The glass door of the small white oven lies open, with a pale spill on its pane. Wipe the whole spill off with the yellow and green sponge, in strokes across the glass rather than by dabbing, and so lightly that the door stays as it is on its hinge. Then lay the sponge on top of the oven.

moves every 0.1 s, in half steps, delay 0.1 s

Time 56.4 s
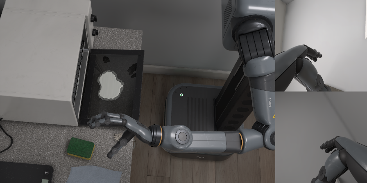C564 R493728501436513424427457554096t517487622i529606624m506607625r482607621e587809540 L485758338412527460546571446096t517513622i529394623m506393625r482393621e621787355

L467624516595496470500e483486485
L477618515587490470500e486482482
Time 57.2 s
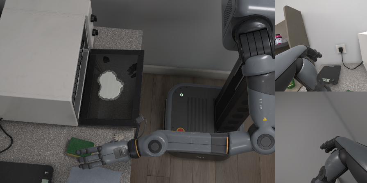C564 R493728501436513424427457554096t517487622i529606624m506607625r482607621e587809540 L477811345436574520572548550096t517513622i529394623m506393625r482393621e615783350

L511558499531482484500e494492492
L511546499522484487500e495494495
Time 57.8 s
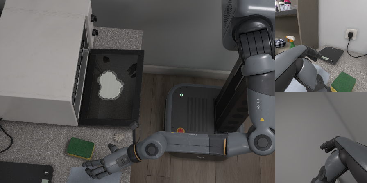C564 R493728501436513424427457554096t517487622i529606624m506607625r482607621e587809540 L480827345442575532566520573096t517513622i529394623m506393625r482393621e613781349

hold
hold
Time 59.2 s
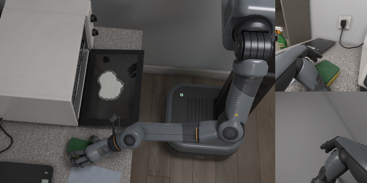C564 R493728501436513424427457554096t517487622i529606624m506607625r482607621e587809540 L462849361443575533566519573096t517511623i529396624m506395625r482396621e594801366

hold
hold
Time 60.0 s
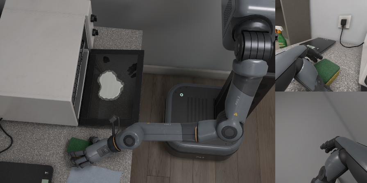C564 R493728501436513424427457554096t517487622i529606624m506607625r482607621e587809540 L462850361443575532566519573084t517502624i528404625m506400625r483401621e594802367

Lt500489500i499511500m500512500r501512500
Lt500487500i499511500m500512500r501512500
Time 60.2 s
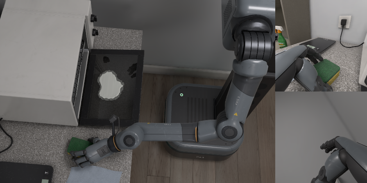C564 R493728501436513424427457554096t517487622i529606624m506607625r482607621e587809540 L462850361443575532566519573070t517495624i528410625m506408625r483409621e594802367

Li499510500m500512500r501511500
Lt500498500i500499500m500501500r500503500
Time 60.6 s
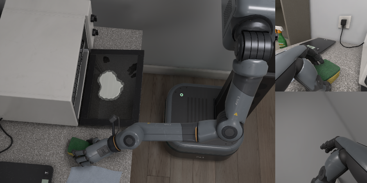C564 R493728501436513424427457554096t517487622i529606624m506607625r482607621e587809540 L462850361443575532566519573054t517488624i527418625m506417625r485421621e594802367

L502486501e504490486
L503460503t501490499i500506500m500505500r500502500e508478471
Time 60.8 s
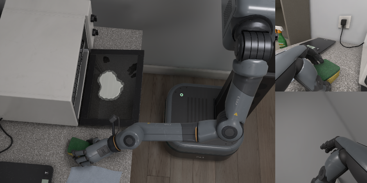C564 R493728501436513424427457554096t517487622i529606624m506607625r482607621e587809540 L462850361443575532566519573053t517487624i527418625m506416625r485421621e594802367

L507438506t501490499i500506499m500506499r500504500e515470460
L512424509m500507499e518464457
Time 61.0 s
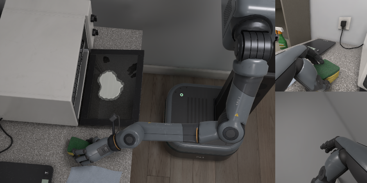C564 R492728501436513424427457554096t517487622i529606624m506607625r482607621e587809540 L463846361443575532566519573048t517484624i526421625m506416625r485421621e595800364

L519426528498498499500t500491499i500505499r500504500e520474470
L529442553496496499500t500491499m500506500r500504500e527494493
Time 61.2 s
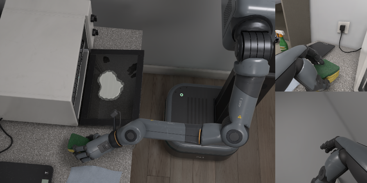C564 R493728501436513424427457554096t517487622i529606624m506607625r482607621e587809540 L464837362442575532565519573045t517482623i526423624m506418625r485423621e597796359

L537464576496492499500i500504500e527514514
L542486590497490497500t500491499m500506499r500504500
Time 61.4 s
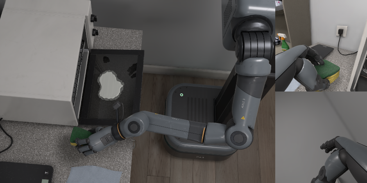C564 R493728501436513424427457554096t517487622i529606624m506607625r482607621e587809540 L467831367442576530564520574042t517481623i526425624m506419625r485424621e600795358

L543498594497490497500i500503500m500506499r500504499
L540502596496490499500t500493499r500504499
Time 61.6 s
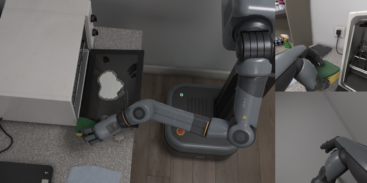C564 R493728501436513424427457554096t517487622i529606624m506607625r482607621e587809540 L472829377442577527561520576041t517480623i526426624m506420625r485425622e603798362

L536504599498492499500t500495499i500501500r500504499e506534547
L528502603499494498500t500497499e494528544
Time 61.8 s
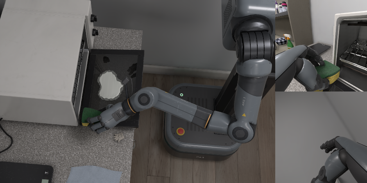C564 R493728501436513424427457554096t517487622i529606624m506607625r482607621e587809540 L476829387441578523558521579040t517480624i526427624m506421625r485426621e605802368

L520502603499494498500i500499500e485528550
L515502606498496499500t500497500m500504499e479530556
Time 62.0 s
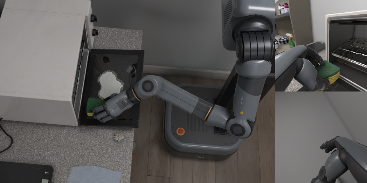C564 R493728501436513424427457554096t517487622i529606624m506607625r482607621e587809540 L480829399441578521556521580041t517481623i526426624m506421625r485427621e605806372

L513502607498496499500t500497500e476528560
L511502605499496498500t500496500e473524561
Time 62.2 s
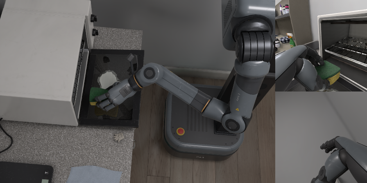C564 R493728501436513424427457554096t517487622i529606624m506607625r482607621e587809540 L481829410441578519555522581043t517483623i526425624m506421625r485427621e602809379

L512502603499496498500t500493499i500501500e473520563
L511504605t500490499i500502500e472516565
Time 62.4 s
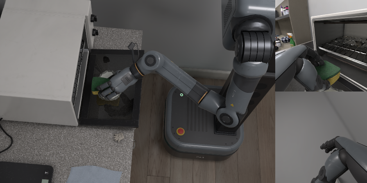C564 R493728501436513424427457554096t517487622i529606624m506607625r482607621e587809540 L483829422441579517553522582045t517484624i526425624m506421625r485427621e599812386

L512506603500496500500i500503500m500505499e472512565
L510508600e461506552
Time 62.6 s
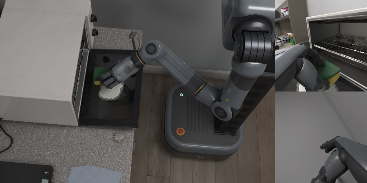C564 R493728501436513424427457554096t517487622i529606624m506607625r482607621e587809540 L484830434441579516552522582043t517483624i526426624m506421625r485427621e596814393

L509516583501500498500t500493499i500501500m500504499e453498527
L505524559t500495499e456494509
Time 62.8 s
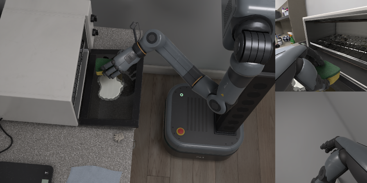C564 R493728501436513424427457554096t517487622i529606624m506607625r482607621e587809540 L485831445441579515551522583041t517482624i526427624m506422625r485427621e592814399

L501522533500500500500t500496500i500499500e470494502
L501510513t500496500m500503500e485498500
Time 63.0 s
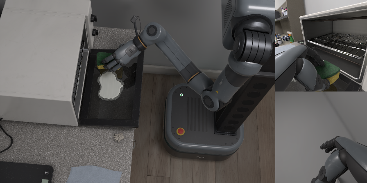C564 R493728502436513424427457554096t517487622i529606624m506607625r482607621e587809540 L486833452441579515551522583042t517482624i526427624m506422625r485427621e587814400

Lt500496500i500499500
hold
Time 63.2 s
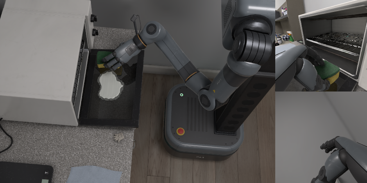C564 R492728501436513424427457554096t517487622i529606624m506607625r482607621e587809540 L486834454441579515551522583044t517484624i526426624m506421625r485427621e585813400

hold
hold
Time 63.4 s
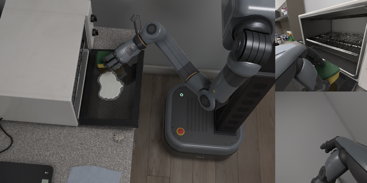C564 R493728501436513424427457554096t517487622i529606624m506607625r482607621e587809540 L486834454441579515551522583045t517484624i526425624m506421625r485427621e585813400

Lt500493499i500501500
hold
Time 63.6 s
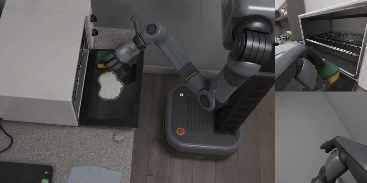C564 R493728501436513424427457554096t517487622i529606624m506607625r482607621e587809540 L486834454441579515551522583045t517484624i526425624m506421625r485427621e585813400

L501506502
L506520508
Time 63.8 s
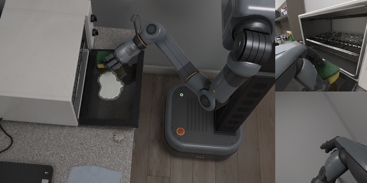C564 R493728501436513424427457554096t517487622i529606624m506607625r482607621e587809540 L486834454441579515551522583044t517484624i526425625m506421625r485427621e586813400

L508526508
L504522499
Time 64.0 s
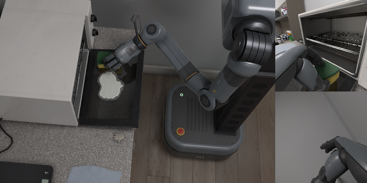C564 R493728501436513424427457554096t517487622i529606624m506607625r482607621e587809540 L486836455441579515551522583044t517483624i526425625m506421625r485427621e586814401

L501514488
L499506479
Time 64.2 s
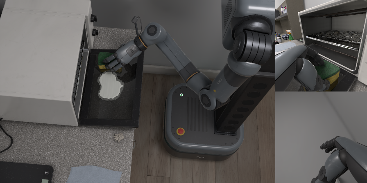C564 R493728501436513424427457554096t517487622i529606624m506607625r482607621e587809540 L487839455441579515551522583044t517483624i526425625m506421625r485427621e587814401

L499502475m500505499
L497502472t500493500i500502500
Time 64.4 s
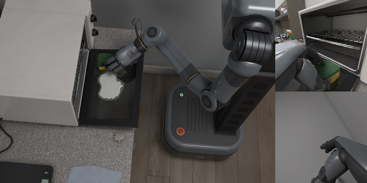C564 R493728501436513424427457554096t517487622i529606624m506607625r482607621e587809540 L487839453441579515551522583044t517483624i526425625m506421625r485427621e587814399

L497500472t500493499
L499500475
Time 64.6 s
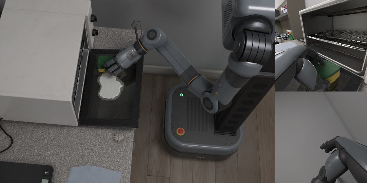C564 R493728501436513424427457554096t517487622i529606624m506607625r482607621e587809540 L487839450441579515551522583044t517484624i526425625m506421625r485427621e588814397

L498502477t500494499i500501500m500504499
L498500477t500495500i500499500
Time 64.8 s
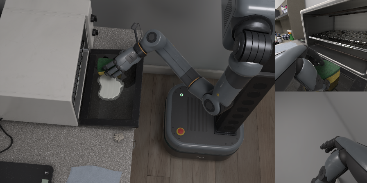C564 R493728501436513424427457554096t517487622i529606624m506607625r482607621e587809540 L486839447441579515551522583043t517483624i526426625m506421625r485427621e589813395

L499500475t500496500e501496482
L497502474m500503499e501494482
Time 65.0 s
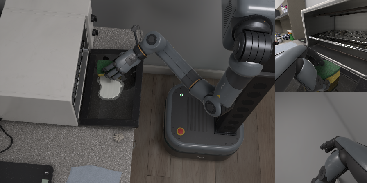C564 R493728501436513424427457554096t517487622i529606624m506607625r482607621e587809540 L486839445441579515551522583044t517483624i526425625m506421625r485427621e590813394

L497502474500498500500t500493499i500501500m500504499e504496486
L499500475t500491499i500502500e506496485
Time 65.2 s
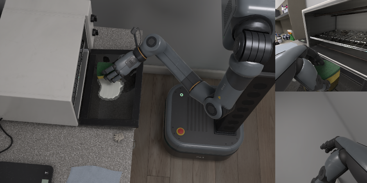C564 R493728501436513424427457554096t517487622i529606624m506607625r482607621e587809540 L486839442441579515551522583045t517485624i526425625m506421625r485427621e590813392

L498500477t500490499i500503500m500505499
L498500477
